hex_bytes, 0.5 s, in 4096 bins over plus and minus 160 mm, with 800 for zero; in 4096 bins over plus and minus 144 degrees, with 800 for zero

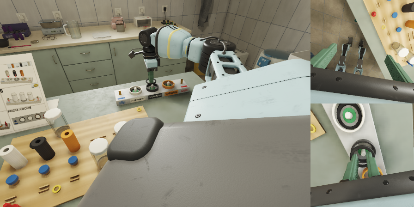R -22 410 682, 1 100 -1, -20 1 98, 19. L -299 184 60, 0 100 0, 34 0 94, 110. Base. Head -70 40. Camera 501, 0 64 77, 100 0 0

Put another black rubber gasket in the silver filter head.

7BF80487A800800800C55800800800800800800000800800800800800
